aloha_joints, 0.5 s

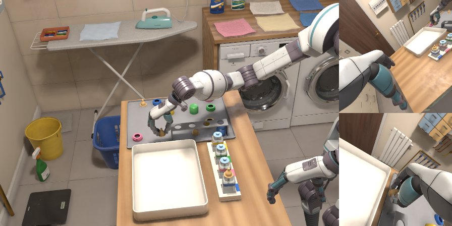R joints 39 37 -19 95 20 -82 39, 756 -405 103, -1 -2 -100, 92 -39 0, 19, tips 22 37 153, 34 76 155, 9 76 155. L joints 58 72 -34 117 81 -73 8, 599 353 352, 1 0 -100, -87 50 0, 119, tips 21 14 152, 30 -130 154, 6 -130 154. Torso joints 556. Base. Camera 1194 942 1268, -27 -75 -60, -92 38 -6
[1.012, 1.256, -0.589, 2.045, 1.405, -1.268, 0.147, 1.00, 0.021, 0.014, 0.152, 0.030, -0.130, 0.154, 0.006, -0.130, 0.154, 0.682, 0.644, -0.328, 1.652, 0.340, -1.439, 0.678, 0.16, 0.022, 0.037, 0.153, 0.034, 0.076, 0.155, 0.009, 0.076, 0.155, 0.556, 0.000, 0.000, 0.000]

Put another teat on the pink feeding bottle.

[1.013, 1.257, -0.588, 2.046, 1.405, -1.268, 0.147, 1.00, 0.021, 0.014, 0.152, 0.030, -0.130, 0.154, 0.006, -0.130, 0.154, 0.672, 0.656, -0.401, 1.876, 0.434, -1.528, 0.549, 0.03, 0.022, 0.040, 0.153, 0.034, 0.075, 0.154, 0.009, 0.075, 0.154, 0.556, 0.000, 0.000, 0.000]
